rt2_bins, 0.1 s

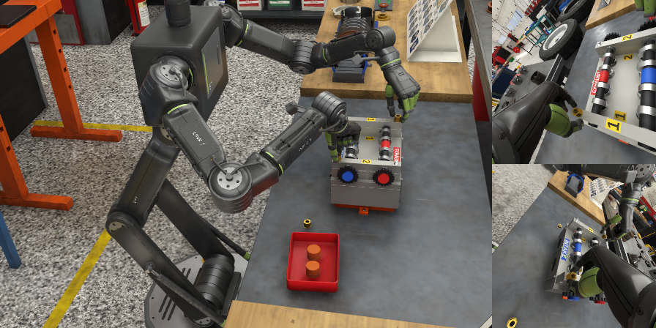R 448 -108 166, 0 -1 -100, 25 97 -1, 3, tips 14 35 124, 15 61 125, 6 44 66, -10 41 59, -21 39 54. L 598 110 166, 0 0 -100, -69 72 0, 15, tips 15 -26 125, 16 -68 125, 7 -43 73, -10 -40 63, -22 -40 57. Base. Camera 559 -1371 1026, -23 79 -57, 97 22 -7

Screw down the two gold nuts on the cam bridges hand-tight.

0 128 129 128 127 128 86 255 128 126 130 127 130 130 128 128 127 128 128 128 128 128 128 128 128 128 129 128 170 215 128 128 128 128 128 128 128 128 128 128 128 128 129 128 129 128 128 128
